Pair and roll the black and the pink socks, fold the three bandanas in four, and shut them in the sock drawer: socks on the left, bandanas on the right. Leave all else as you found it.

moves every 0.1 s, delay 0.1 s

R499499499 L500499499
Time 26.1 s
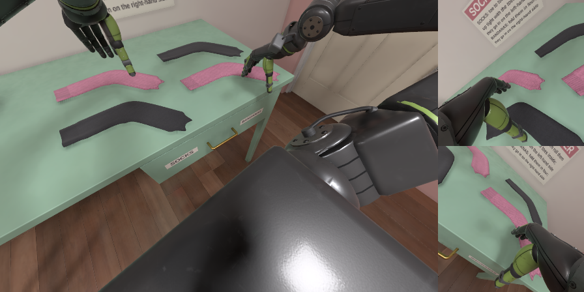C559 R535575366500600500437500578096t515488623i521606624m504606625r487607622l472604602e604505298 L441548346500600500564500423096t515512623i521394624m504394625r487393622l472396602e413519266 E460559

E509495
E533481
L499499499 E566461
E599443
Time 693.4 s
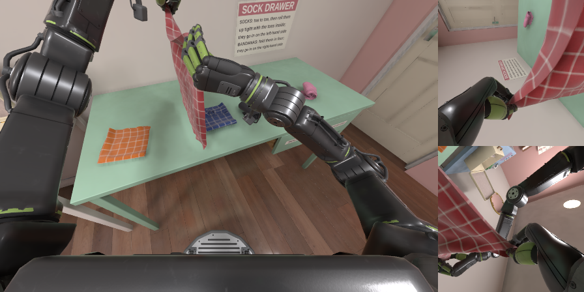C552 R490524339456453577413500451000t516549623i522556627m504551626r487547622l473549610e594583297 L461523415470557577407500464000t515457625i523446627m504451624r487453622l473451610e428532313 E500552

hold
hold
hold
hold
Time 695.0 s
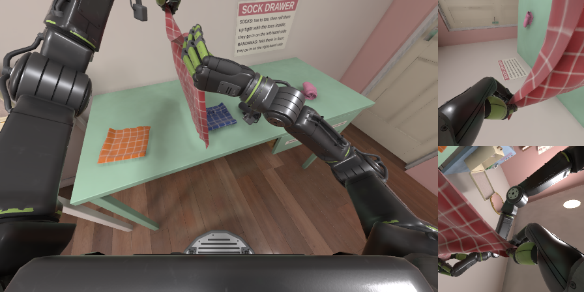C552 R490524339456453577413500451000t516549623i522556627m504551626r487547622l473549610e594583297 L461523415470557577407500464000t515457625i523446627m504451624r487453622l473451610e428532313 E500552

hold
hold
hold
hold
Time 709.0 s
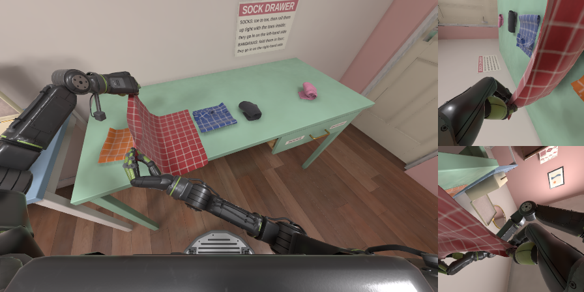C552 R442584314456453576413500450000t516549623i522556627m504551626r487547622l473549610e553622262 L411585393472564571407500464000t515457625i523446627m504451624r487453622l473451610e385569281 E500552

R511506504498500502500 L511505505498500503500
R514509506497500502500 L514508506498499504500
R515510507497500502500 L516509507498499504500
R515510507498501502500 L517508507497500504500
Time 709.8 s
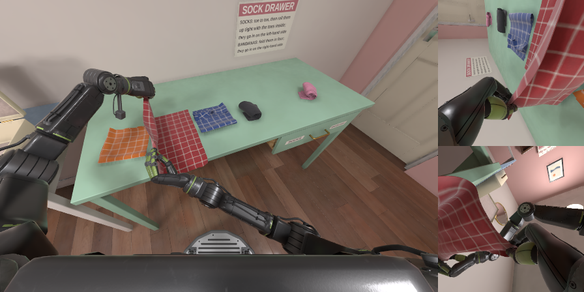C552 R453592319458456579413493451000t516549623i522556627m504551626r487547622l473549610e562622261 L421592398465566567408488464000t515457625i523446627m504451624r487453622l473451610e393570290 E500552

R514511506497500502500 L515510506497499504500
R515510506498500502500 L514510505497500505500
R515511505497500502500 L515510505498500505500
R514512505497500502500 L515510506498500504500
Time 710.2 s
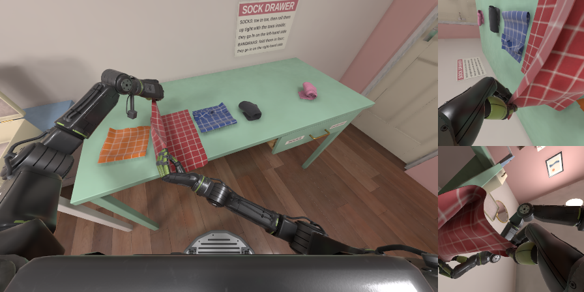C552 R459598323460458581414487451000t516549623i522556627m504551626r487547622l473549610e567622262 L428598402460566563409480464000t515457625i523446627m504451624r487453622l473451610e398571295 E500552

R514511505497500503500 L515510506497500504500
R514511506497500503500 L515511506497500504500
R514512506497500503500 L515511506498500504500
R514512505498500502500 L514510506498500504500
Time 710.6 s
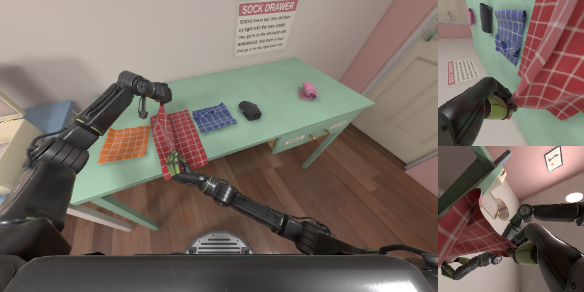C552 R465603326461461583414482452000t516549623i521556627m504551626r487547622l473549610e572621261 L434604405456566561410473465000t515457625i523446627m504451624r487453622l473451610e405571300 E500552

R513512505497500502500 L514511505497499505500
R513512505497500503500 L514511504497499505500
R514512504497500503500 L514512505497500505500
R513513504496500502500 L514512505497500505500
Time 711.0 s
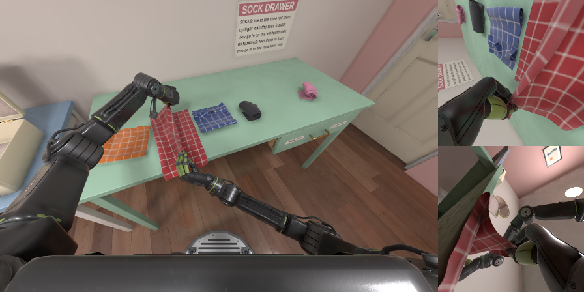C552 R471609328462463585415476452000t516549623i521556627m504551626r487547622l473549610e575620261 L439609407451566557413465465000t515457625i523446627m504451624r487453622l473451610e412571304 E500552

R513513504496500502500 L514512504497499505500
R513513504497500503500 L513512504497499505500
R512513504497499503500 L513512504497500505500
R512513504497499502500 L513512504497500504500
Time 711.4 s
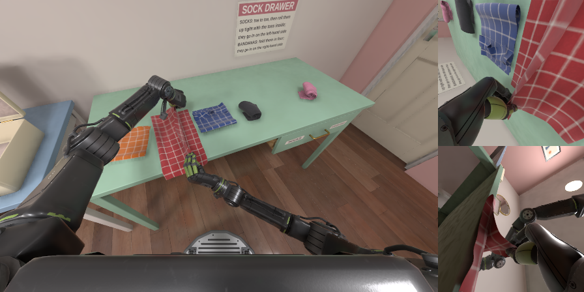C552 R476614330463466587416471453000t516549623i521556627m504551626r487547622l473549610e577620261 L444614409446565554416458466000t515457625i523446627m504451624r487453622l473451610e421571308 E500552

R512514504496500502500 L513513504497499504500
R511514503496500501500 L512513504497499503500
R509510502497499501500t503528484e504497505 L509510502497499502500
R506506501 L506506501
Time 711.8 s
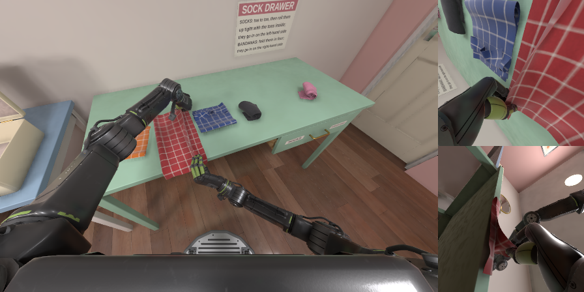C552 R481622332463470588418466454000t516549623i521556627m504551626r487547622l473549610e579619261 L449621412442564550419451468000t515457625i523446627m504451624r487453622l473451610e432570312 E500552

R502502500 L503502500500500501500
hold
L500498498500500500500
hold
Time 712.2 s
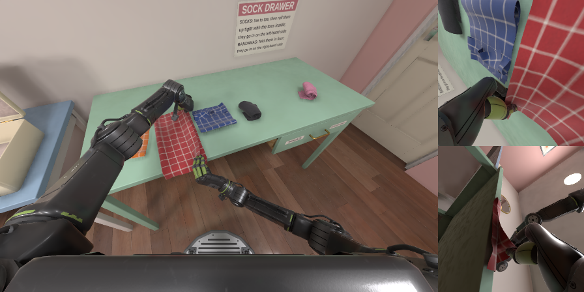C552 R482623333462471588418466454000t516549623i521556627m504551626r487547622l473549610e580619262 L450623412441564549420450468000t515457625i523446627m504451624r487453622l473451610e436570312 E500552

L500498499
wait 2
R499500499
hold
R500499499
hold
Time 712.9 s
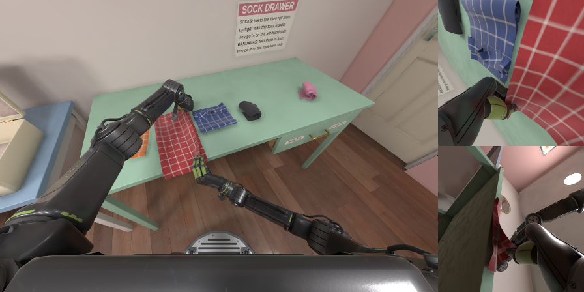C552 R482623333463471588418466454000t516549623i521556627m504551626r487547622l473549610e580619262 L450622412441564549420450468000t515457625i523446627m504451624r487453622l473451610e436570313 E500552

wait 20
R503499501 L503499499
R506499502i498477491 L506500500t504467482
R507499502t502519490i498481493m501493496r500503500l499503500 L506499501499500500500t503475488i497517493m500504498r500497500l499497500
R507499502t500503498i499491496m500500498r500506500l499506500 L506498501t501492496i498506497m500498500r500493500l500496499
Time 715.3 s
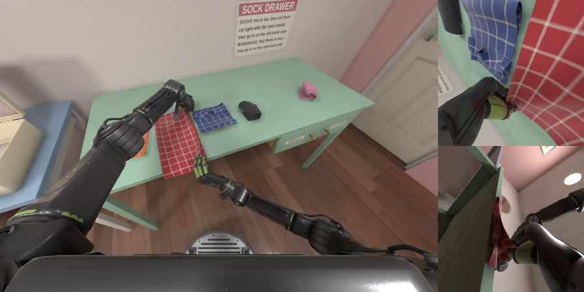C552 R483623334463471588418466454000t516548623i521557627m504551626r487547622l473549610e581618262 L452623412441564549420450468000t515457625i523446627m504451624r487453622l473451610e438570313 E500552

R506499501t500487501i501503499m500508499r501509500l500511500 L505498500t499507500i498495499m500490501r500491500l499490500
R505499501t500490501i501499498m500505499r500507500l500506500 L505499500t499506500i496498499m500493501r500493500l500493500
R506498501t500484501i501509498m501511500r500511500l500510500 L506498501t500514501i497491499m501487501r500492500l500491500
R508498502t500492501i500506499m500505501r500506500l500505500 L508497502t500508500i499495499m500494500r500494500l500494500
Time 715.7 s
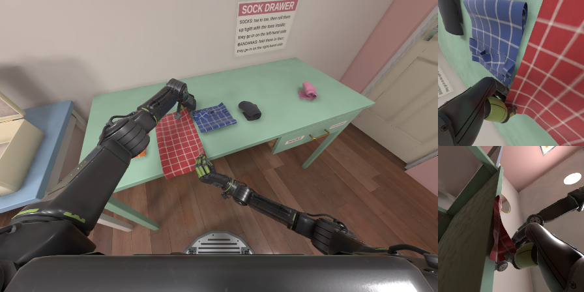C552 R486623334463471588418466454003t515538624i521556626m504557625r487556622l472558609e582618262 L454623413441565548420450468003t515462624i521443626m504444625r487444622l472442609e442568314 E500552

R510497502t500492500i500508500m500507500r500508500l500507500 L509497503t500508500i500493500m500493500r500491500l500493500
R512496501t500495500i500504500m500505500r500506500l501506500 L511496504i500496500m500496500l500493500
R513495499i500504500 L511492502t500504500i500496500r500495500l500494500
R514493496t500498500l500503500 L511487500
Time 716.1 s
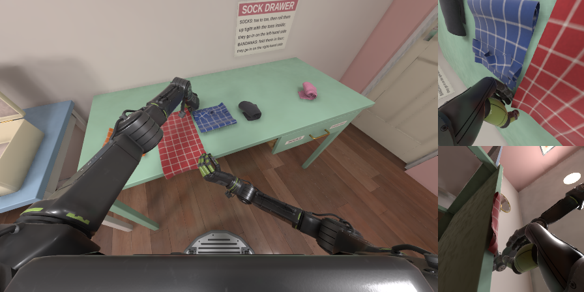C552 R490622335463471588418466454021t515529624i521565625m504565625r487565622l472566610e586616262 L458622415441565548419450469020t515471624i521436625m504435626r487435622l472434609e452564315 E500552

R513490492 L508482499e499494500
R512488490500500499500 L506478497e485500500
R511489489499499498500 L501478493501500497500e466507501
R511490489498499496500 L499478490502500495500e458509498
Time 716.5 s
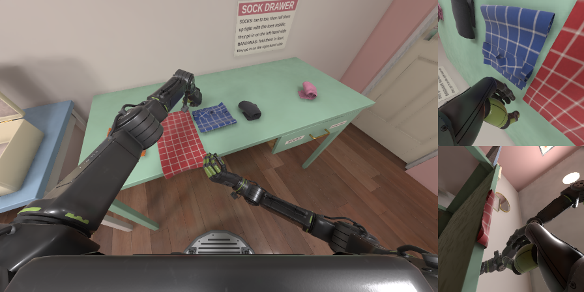C552 R495619333462471588418466454024t515528624i521566625m504566625r487567622l472568610e592614259 L461615416441564548420449469023t515473624i521434625m504434626r487434622l472431609e452561315 E500552

R510493489498499495500 L496482487502500494500e459508495
R510494488498498495500 L496480486503500494500
R510494488497498495500 L496480486503500494500
R509494489497498495500 L496481486502500493500
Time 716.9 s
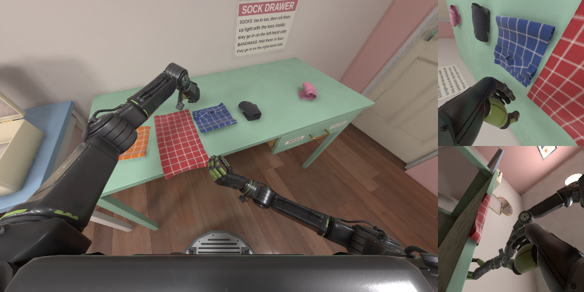C552 R501616328458478588417471453024t515528624i521566625m504566625r487567622l472568610e601610256 L461606411447567551415459467023t515473624i521434625m504434626r487434622l472431609e435564314 E500552

R507494491498498496500 L497484489501500495500
R505496494499499497500 L498489493501500497500
R503498497 L499495496
L499498498
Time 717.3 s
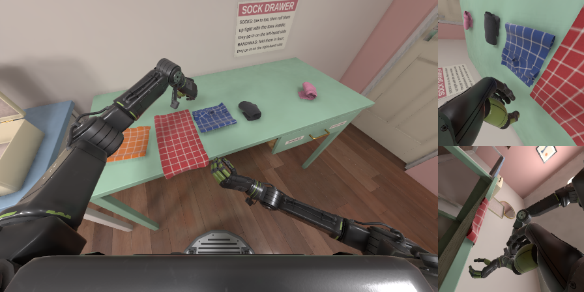C552 R503614325456483588416474453024t515528624i521566625m504566625r487567622l472568610e607606255 L460600407452570553413465466023t515473624i521434625m504434626r487434622l472431609e426565312 E500552

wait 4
L499499499
hold
hold
L499499499
hold
hold
B500499508
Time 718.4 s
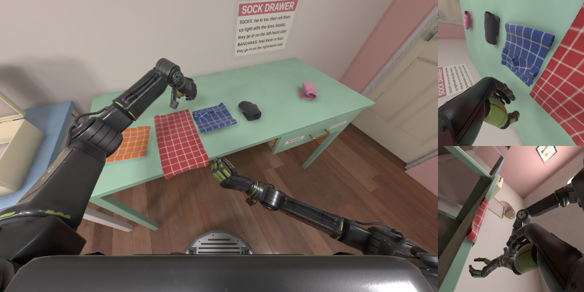C552 R503614325456483588416474453024t515528624i521566625m504566625r487567622l472568610e607606255 L460600407451570553413465466023t515473624i521434625m504434626r487434622l472431609e425566311 E500552

B500497522
B500496539
B499494552
B499493561
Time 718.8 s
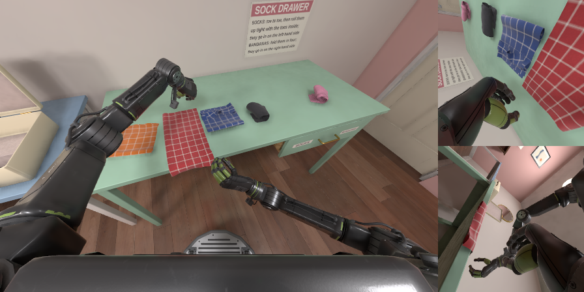C552 R503614325456483588416474453024t515528624i521566625m504566625r487567622l472568610e607606252 L460600407451570553413465466023t515473624i521434625m504434626r487434622l472431609e426566313 E500552

B500493566
B500493566
B499493561
B499494551
